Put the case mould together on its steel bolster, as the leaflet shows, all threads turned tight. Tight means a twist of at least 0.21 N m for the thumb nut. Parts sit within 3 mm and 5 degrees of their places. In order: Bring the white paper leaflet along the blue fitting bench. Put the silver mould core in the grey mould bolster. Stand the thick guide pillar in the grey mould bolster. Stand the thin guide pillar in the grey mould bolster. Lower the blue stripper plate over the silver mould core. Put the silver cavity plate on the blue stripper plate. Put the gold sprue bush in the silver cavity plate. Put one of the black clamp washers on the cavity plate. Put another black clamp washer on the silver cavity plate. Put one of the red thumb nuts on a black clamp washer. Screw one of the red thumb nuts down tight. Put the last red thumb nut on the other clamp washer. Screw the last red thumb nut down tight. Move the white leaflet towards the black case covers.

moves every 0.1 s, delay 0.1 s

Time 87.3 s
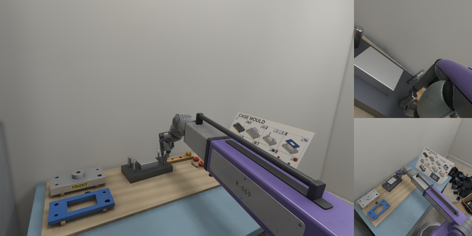C514 R491598467498600503450496586000t516536622i516568623m507533572r493529565l483531557e519551420

R501494500i499500500m500500508r499502509l500501509e499495500
R501488499i500498500m499502507e500489500
R501480499i500497500m500501505r499501506l500501505e500481500
R501474499i500497500m500501503e500475500
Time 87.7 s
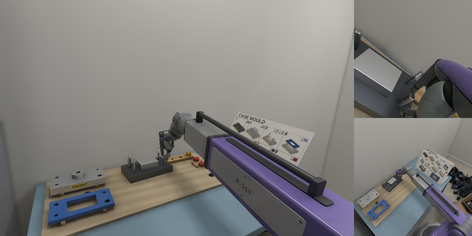C514 R491596467498600503450496586010t515527622i515571623m507534582r492530575l483531566e519549420

R501470500m500501502l500501502e499471501
R501470500l500501502e499472501
R501473499l500501502e500474500
R501475499e500476500
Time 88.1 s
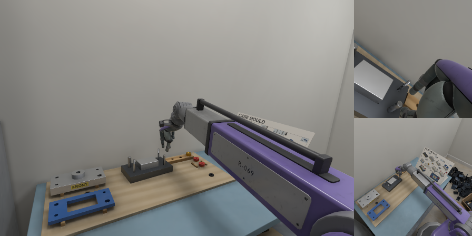C514 R491584467498600503450496586010t515527622i515568623m506536586r491531578l482532569e519537420

R501477499e500477500
R501476500e500477500
R501479499l500500501e500480500
R502481499e500481500
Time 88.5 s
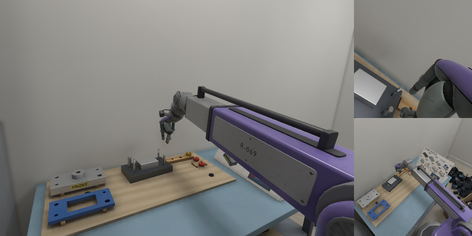C514 R491574467498600503450496586010t515527622i515568623m506536586r491531578l482532569e519527420

R502485499e500485500
R501491500
hold
R501499499
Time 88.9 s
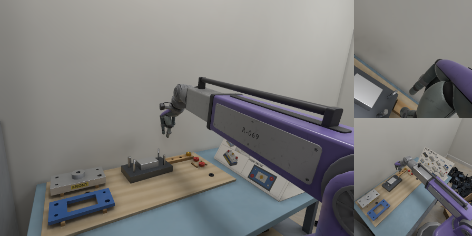C514 R491569467498600503450496586010t515527622i515568623m506536586r491531578l482532570e519521420

hold
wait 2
Rt500499500i500502500m500500501
Rt499488503i499517500m499507510r500502503l500500501
Rt496465501i501540493m498529524r498516523l499505511
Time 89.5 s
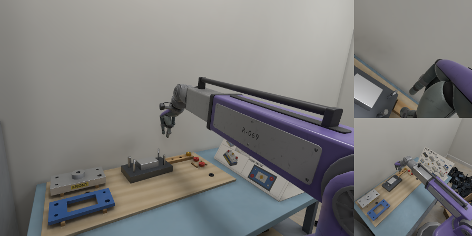C514 R491569467498600503450496586011t515527622i515568623m506536586r491531578l482532570e519521420

Rt500448490i501552481m497569525r495553537l492530531
Rt500451483i503542479m498585507r496586523l488569524
Rt500468482i504525482m500564493r499580501l488583496
Rt501485487i505511490m501532488l493562478
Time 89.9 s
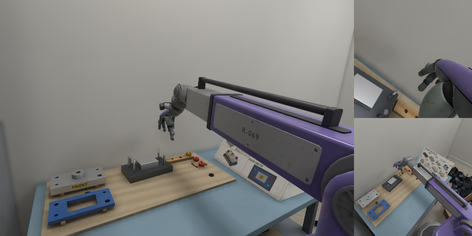C514 R491569467498600503450496586093t514478618i516619609m503598615r487579616l474561601e519521420

Rt501495494m501511494r501518490l499526482
Rr500509493l500508491
R498501495500496500500t500502501i501496504m500499502r500499502l502498502
R489507485500484500500t500506504i500492508m500494506r500494506l503495506
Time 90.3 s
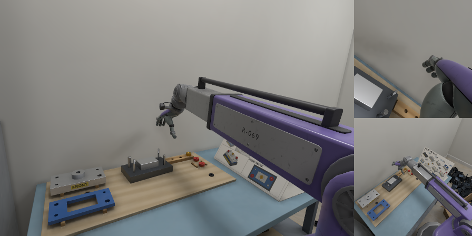C514 R491569467498600503450496586093t515463605i521630599m504631603r487628602l468621581e519521420

R481512477500473500500t500508506i500489509m500491508r500489509l503491510
R477514474500469500500t500509508i500489509m500489509r500489509l502492508
R477515473500468500500t500512508i500494505m500489509r500496504l501497503
R477515472499468501500i500495504m500495504r500496503l500496503
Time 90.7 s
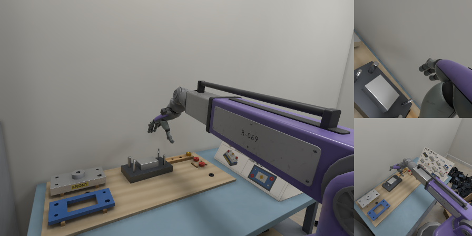C514 R484573459498600503425496566093t515471611i521619609m504622612r487620610l471614589e518525419

R478514473499468501500t500503502i500495503m500495503r500497502
R478515473499468501500
R477515473499468500500t500499499i500498501
R477515473499468500500t500501499
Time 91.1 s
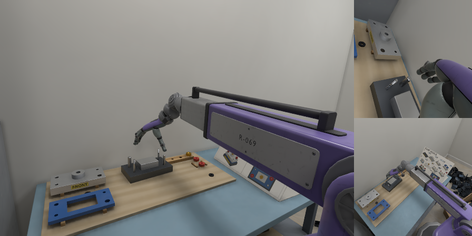C514 R474580448497600502403496526093t515478617i521613613m504615617r487615614l471610592e514531421

R477515473499468501500t500502501m500501500
R477514473499468501500t500503501i500498501m500499501
R477513472500468500500t500499500i500500501m500500501
R476510471500468500500t500501500i500501500
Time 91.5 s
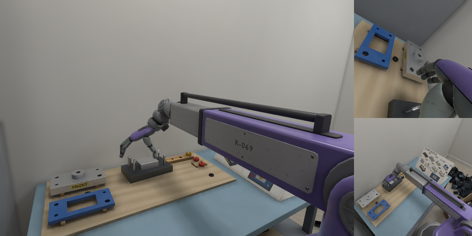C514 R464586437497600500402497480093t515480617i521612614m504614618r487615614l471610592e504536424

R474505469500468501500i500501500
R473501468501468501500m500500499
R472500467501468501500
R472499467501468501500
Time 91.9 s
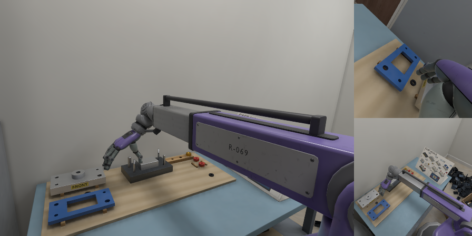C514 R452589424496600500422497438093t515481617i521613614m504614618r487615614l471610592e488539423

R472499467501468501500
R473498467501468501500
R473498467501468501500
R472499467501468501500
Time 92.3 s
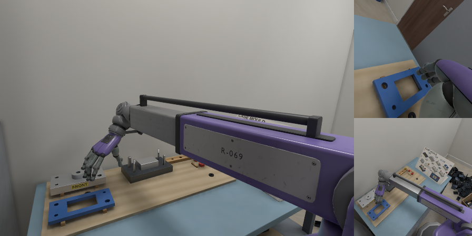C514 R440590411495600500458498409093t515481617i521613614m504614617r487615614l471610592e468538418

R474502469502469501500
R478507474502469501500
R484514481501470501500
R493523490501473501500
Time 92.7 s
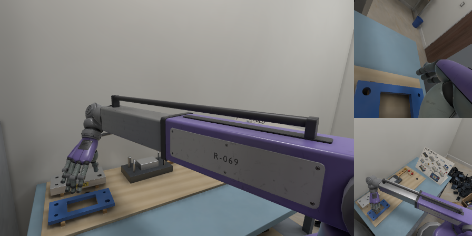C514 R429591398494600500503500400093t515481617i521613614m504614617r487615614l471610592e447539409

R499523497501480500500
R501513499501490500500
hold
R502499500500500500500
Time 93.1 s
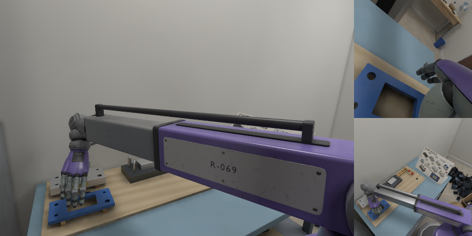C514 R427599396493600499532502405093t515481617i521613614m504614617r487615614l471610592e438546405

R501499500
hold
hold
R502506500500495500500
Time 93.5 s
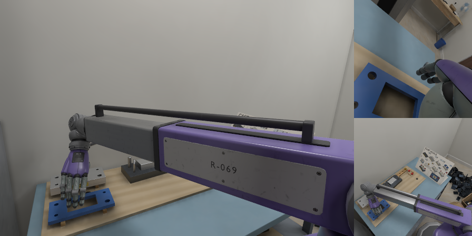C514 R427600396493600499532502405093t515481617i521613614m504614617r487615614l471610592e438546405

R502514500500489500500
R502519500500487500500
R501518499500489500500
R501514500500492500500
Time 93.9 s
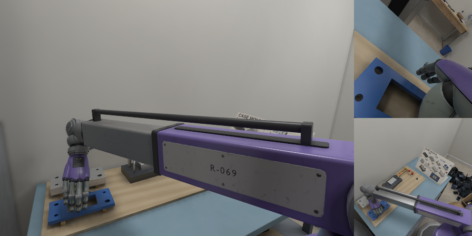C514 R427605396493600498543501410093t515481617i521613614m504614617r487615614l471610592e435551405

R501510500500495500500
R501505500
hold
hold
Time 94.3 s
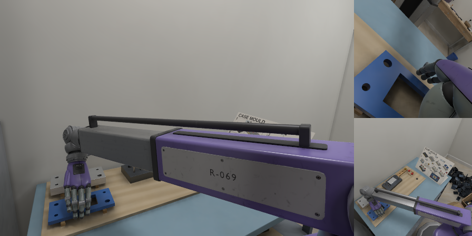C514 R427610396493600497551501414093t515481617i521613614m504614617r487615614l471610592e433555404

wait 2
R502498499t500501501i500495503m500499501r500497502l500497503
Rt500505503i500492505m500496503r500494504l500494505
Ri500491504r500494504
R501499500i500492503m500495503r500493503l500496503
Rt500502501i500495502m500495503r500491502l500495503
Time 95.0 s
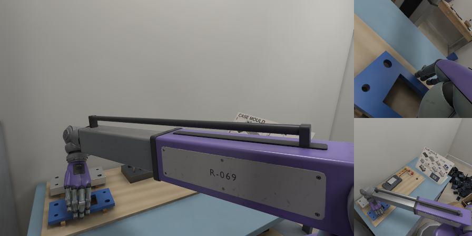C514 R428610396493600498551501414093t515485619i521606618m504611620r488610618l471605596e434555404

Rt500502501i500501500m500495503
Rt500502501m500495502l501496502
Rt500505501m500494500r500501500l501499501
Rt500505501m500495500
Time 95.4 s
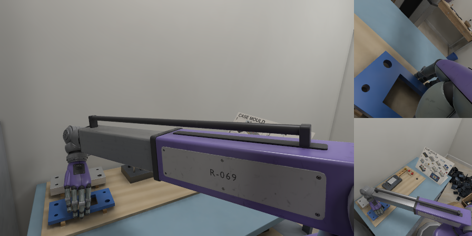C514 R428610396493600497551501414093t515488621i521605619m504605623r488603619l471600599e434555404

Rt500504501m500496500
Rt500506502i500495502m500498501r500499500l500498501
Rt501524502i500486504m500492501r500496501
Rt502542500i499478505m500487502r500494502l500498501
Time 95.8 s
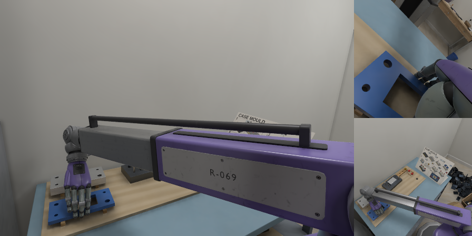C514 R428610396493600498551501414093t515491622i521604619m504603623r488604619l472598600e433555404

Rt502547498i499477504m500485501r500493502
Rt502548497i499476504m500483500l500499501
Rr500495501l500498501
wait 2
R501496500500503500500
R501492499500506500500
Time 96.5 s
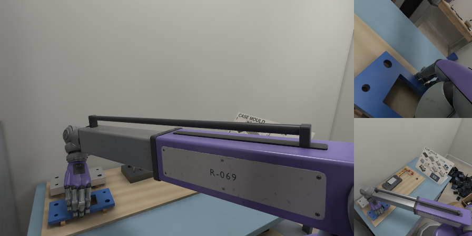C514 R428609396494600498550501414093t515493622i521602619m504601623r487602620l472595602e433555404

R501487499500508501500
R501482499500510501500
R501477500500514500500
R502472500500517500500
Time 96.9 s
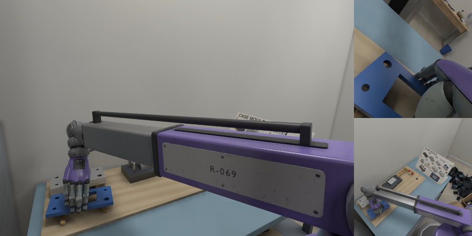C514 R427605396493600499539501408093t515493623i521602619m504601623r487602620l472595602e436551405

R503472501500519500500
R504474502500519500500
R504477505500519501500
R506480507500519501500t500548497r501494501
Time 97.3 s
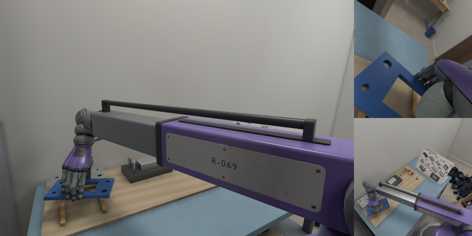C514 R428594397493600501512502401093t516493623i521602619m504601623r487602620l472595602e443542407

R508483510500519500500
R509485511500519500500
R510488513500519501500
R512490516500519501500
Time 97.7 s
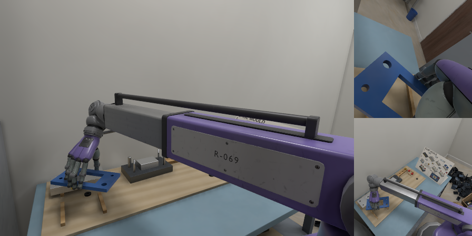C514 R431588401494600503484502401093t515493623i521602620m504601623r487602620l472595602e452537410

R514492518500519500500
R515495520500519500500t499548497i500477504r500493502
R515497521501519500500
R515497522501518500500
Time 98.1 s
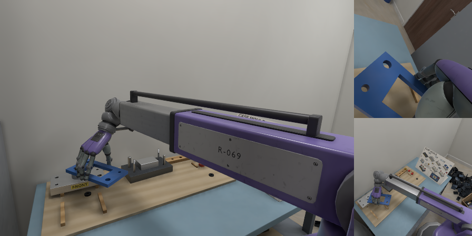C514 R436586410495600504457501410093t515493623i521602620m504601623r487602620l472595602e463535415

R516497522500518500500
R516497522500519501500
R516498522501519501500
R516498522501519500500
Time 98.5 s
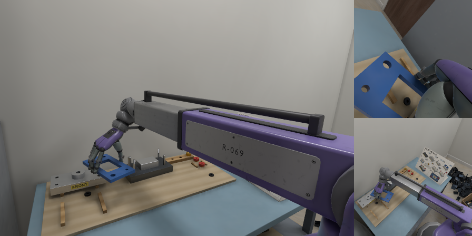C514 R442586419496600505434501425093t514493623i521602620m504601623r487602620l472595602e474535420

R516498522500519500500
R515497521500519500500
R513497519501519500500
R512497517501519500500
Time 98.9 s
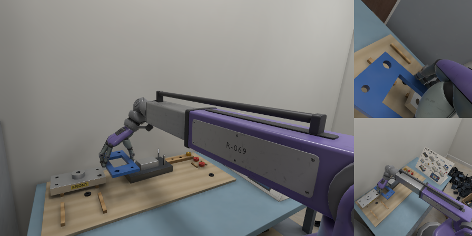C514 R448586429498600506416501446093t514493623i521602620m504601623r487602620l472595602e484535423

R511497514501519500500
R511497513501519500500
R511498514501519501500
R511498515500519501500
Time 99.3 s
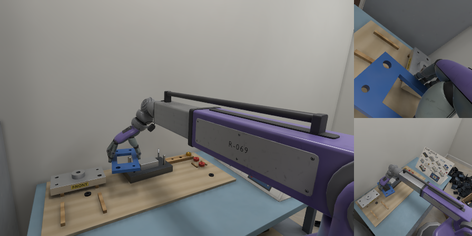C514 R452586435500600507404502472093t514493623i521602620m504601623r487602620l472595602e491535422

R510497514500519500500
R510497514501519500500
R511497514501519500500
R511497514500519500500
